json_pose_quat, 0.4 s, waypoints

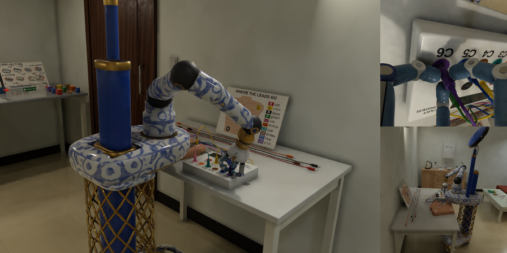R 194 -295 60, 10 40 -91, 25 88 42, 14, tips 0 -13 130, 15 8 132, -14 7 132. Base. Camera -835 -1047 614, 69 67 -28, 70 -71 3
{"arm": {"position": [0.194, -0.295, 0.060], "rotation": [0.023, 0.133, 0.968, 0.212], "gripper": 0.014, "thumb": [0.000, -0.013, 0.130], "index": [0.015, 0.008, 0.132], "middle": [-0.014, 0.007, 0.132]}, "base": [0.000, 0.000, 0.000]}

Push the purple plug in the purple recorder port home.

{"arm": {"position": [0.194, -0.296, 0.061], "rotation": [0.017, 0.134, 0.977, 0.162], "gripper": 0.019, "thumb": [0.000, -0.018, 0.132], "index": [0.015, 0.009, 0.133], "middle": [-0.015, 0.008, 0.133]}, "base": [0.000, -0.001, 0.000]}
